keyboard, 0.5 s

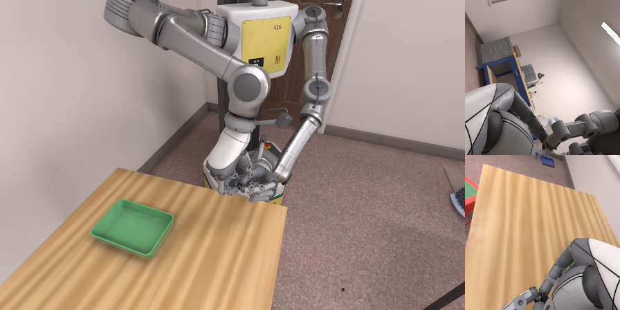R 14 417 380, 26 96 12, -75 28 -60, 2, tips 18 38 122, 19 64 124, 7 47 72, -11 45 63. L 19 418 380, -72 -38 -58, -63 1 77, 2, tips 16 -38 134, 19 -63 136, 7 -49 68, -11 -47 60. Camera 1273, 0 64 76, 100 1 0

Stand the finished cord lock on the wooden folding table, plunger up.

R> x2 middle 0 1 -3 ring 0 1 -3 L> z9 thumb -1 9 0 index 0 -10 -1 middle 0 1 4 ring 0 1 3
